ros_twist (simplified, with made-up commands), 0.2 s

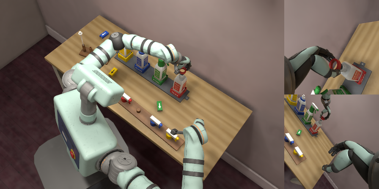R 429 -259 306, 0 0 -100, 87 50 0, 40, tips 12 13 105, 20 65 106, 6 66 105. L 621 77 219, 0 0 -100, -100 0 0, 34, tips 13 -16 104, 21 -62 105, 5 -62 105. Base. Camera -6 -550 1385, 27 44 -85, 86 -51 0

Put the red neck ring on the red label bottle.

right_twist: {linear: {x: 0.000, y: 0.000, z: 0.000}, angular: {x: 0.00, y: 0.00, z: 0.00}}
right_gripper: {position: 0.041}
right_thumb: {thumb_x: 0.000, thumb_y: 0.000, thumb_z: 0.000}
right_index: {index_x: 0.000, index_y: 0.000, index_z: 0.000}
right_middle: {middle_x: 0.000, middle_y: 0.000, middle_z: 0.000}
left_twist: {linear: {x: -0.001, y: -0.001, z: -0.033}, angular: {x: 0.00, y: 0.00, z: 0.00}}
left_gripper: {position: 0.018}
left_thumb: {thumb_x: 0.000, thumb_y: 0.000, thumb_z: 0.000}
left_index: {index_x: 0.000, index_y: 0.000, index_z: 0.000}
left_middle: {middle_x: 0.000, middle_y: 0.000, middle_z: 0.000}
cmd_vel: {linear: {x: 0.000, y: 0.000}, angular: {z: 0.00}}
